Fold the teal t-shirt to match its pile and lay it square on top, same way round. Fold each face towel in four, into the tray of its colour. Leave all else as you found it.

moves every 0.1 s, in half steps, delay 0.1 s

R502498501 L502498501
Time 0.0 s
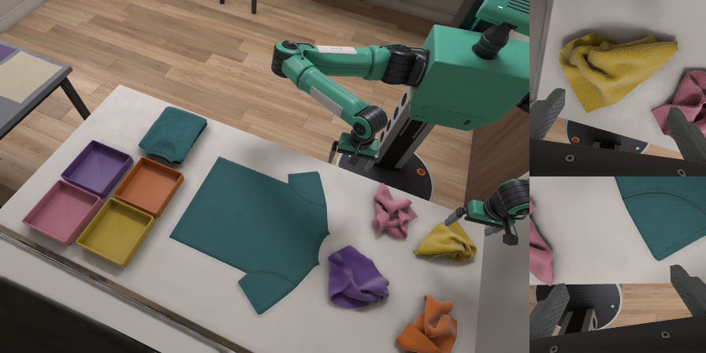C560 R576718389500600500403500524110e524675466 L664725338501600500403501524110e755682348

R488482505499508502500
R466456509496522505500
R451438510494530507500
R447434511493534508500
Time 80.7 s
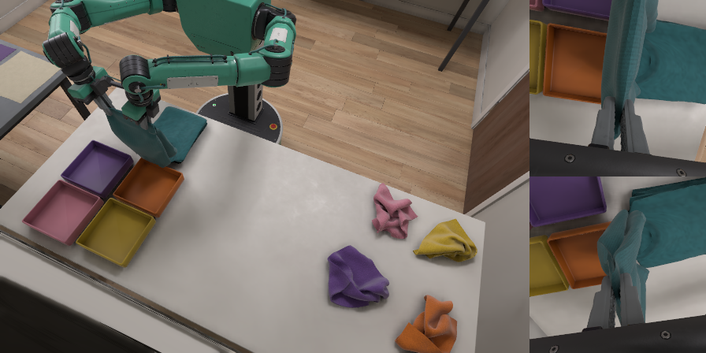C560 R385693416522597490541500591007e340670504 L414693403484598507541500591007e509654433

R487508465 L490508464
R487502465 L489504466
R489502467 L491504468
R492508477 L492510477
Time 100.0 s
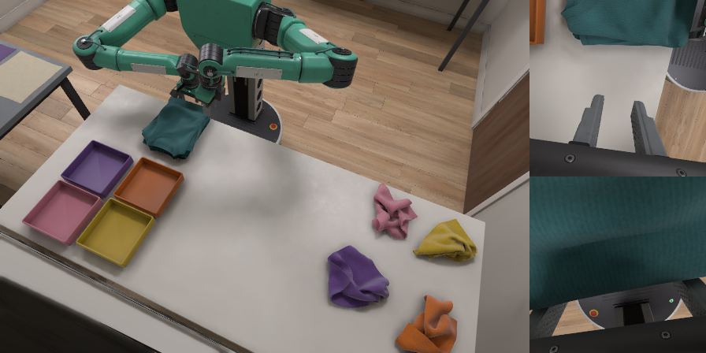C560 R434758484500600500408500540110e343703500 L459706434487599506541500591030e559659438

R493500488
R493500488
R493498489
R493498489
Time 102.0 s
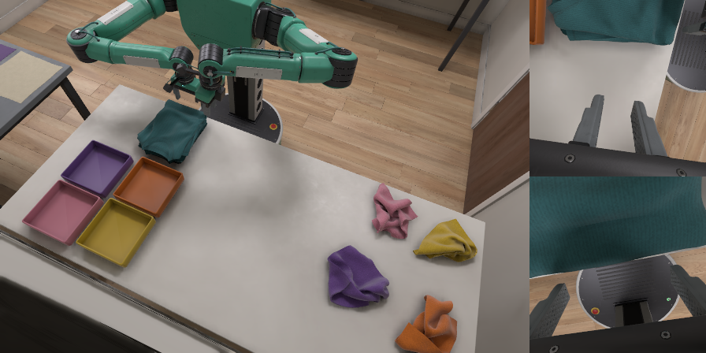C560 R431744481500600500408500540110e341693501 L459706434487599506541500591030e559659438

R489436507 L497496503
R467442505501508498500 L488494507499500498500
R443448504501516498500 L478490510497500495500
R428452504500520500500 L471488512496500493500
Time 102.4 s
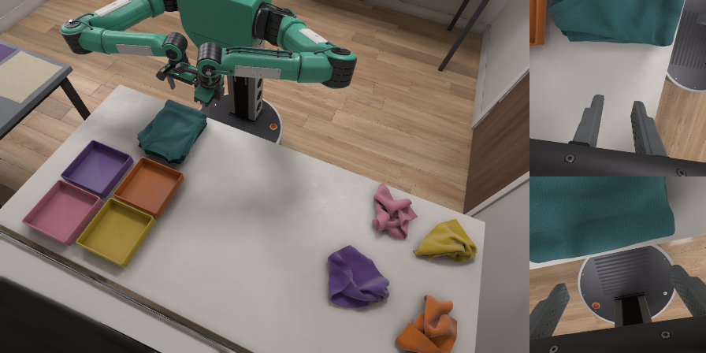C560 R425732482500600500411500545110e336687506 L457705434489599505541500591030e555657437

R428452504500518500500 L471488514496500493500
R430452502500518500500 L473490513498500493500
R433450501500520500500 L474490511498500493500
R433452501499520502500 L474488511496500493500
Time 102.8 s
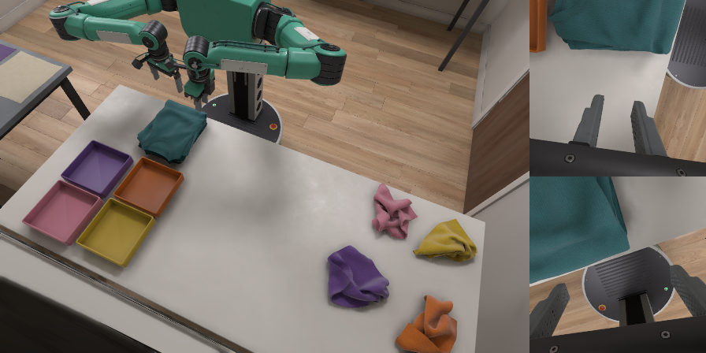C560 R410722482501600500418500557110e326682518 L451703437494600503541500591030e547654436

R431452500499518502500 L474488511496500493500e459480496
R430452502500518500500e465468561 L474488511498500493500e459478498
R437454502500518500500e472452560 L476490512497500495500
R460470503500512500500e484462541 L485494508
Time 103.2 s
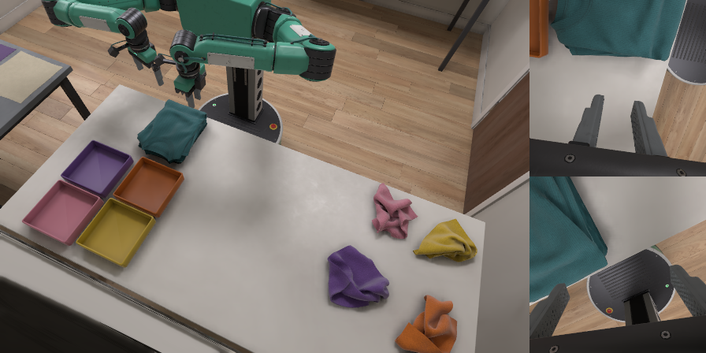C560 R394711482500600500427500569110e318675530 L445701439500600500541500591030e539649436

hold
L502498501500500500500
hold
hold
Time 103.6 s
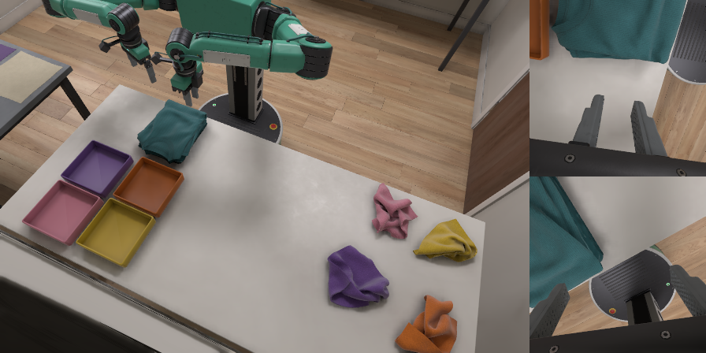C560 R394711482500600500428500569110e318673533 L445701439500600500541500591030e538649436

R499498502
B500501500
B501505500
B502511500
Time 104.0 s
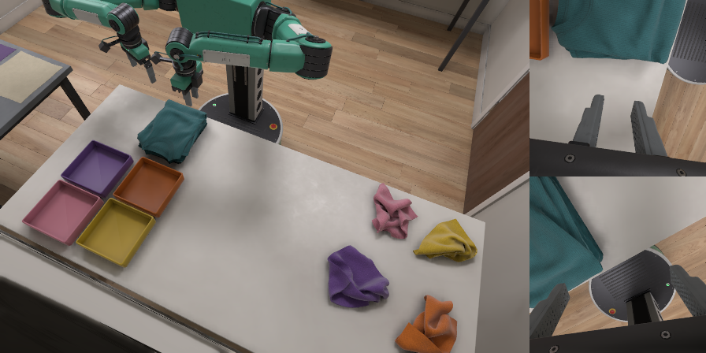C560 R394711482501600500428500569110e318673532 L446700438500600500541500591030e539649435

L504500499 B503518500
B505524500
B506530500
B507536500
